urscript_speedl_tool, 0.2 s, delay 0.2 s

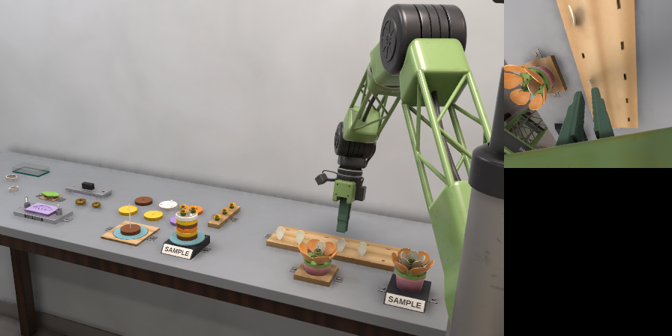R 243 629 1341, -10 97 -21, 38 23 90, 14. Base. Camera 695, 1 32 95, 100 -2 0

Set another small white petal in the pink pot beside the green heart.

speedl(in_tool([-0.001, 0.002, 0.003, 0.00, 0.00, 0.00]), a=5)
rq_move(221)
set_base([0.000, 0.000, 0.00])
